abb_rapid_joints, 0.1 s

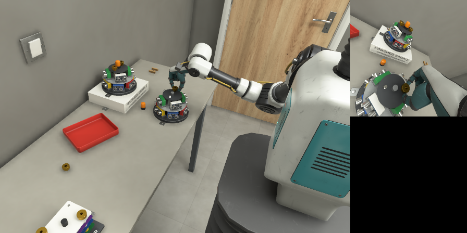R joints 8 42 105 23 -77 33, 472 -461 122, -1 -1 -100, 91 -41 0, 13, tips 14 27 124, 16 66 126, 7 45 62, -10 43 56, -22 41 51. Torso joints 378. Base. Camera 148 464 737, 25 -74 -63, -92 -38 7
MoveAbsJ [7.8,41.7,104.9,23.0,-77.0,33.2], vmax, fine, tool0;
g_MoveTo 13.1;
Set_thumb [13.9,27.3,123.6];
Set_index [16.4,65.9,125.6];
Set_middle [6.6,44.9,62.4];
Set_ring [-10.3,42.8,55.8];
Set_little [-21.9,41.5,51.0];
Set_torso [377.8];
Set_base [0.0,0.0,0.0];

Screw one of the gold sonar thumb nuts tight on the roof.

MoveAbsJ [6.1,51.7,102.3,47.6,-66.0,9.0], vmax, fine, tool0;
g_MoveTo 15.0;
Set_thumb [14.8,25.3,124.6];
Set_index [15.9,67.8,125.6];
Set_middle [6.6,42.8,69.6];
Set_ring [-10.3,41.8,59.8];
Set_little [-21.8,40.5,54.0];
Set_base [-0.1,0.0,0.0];
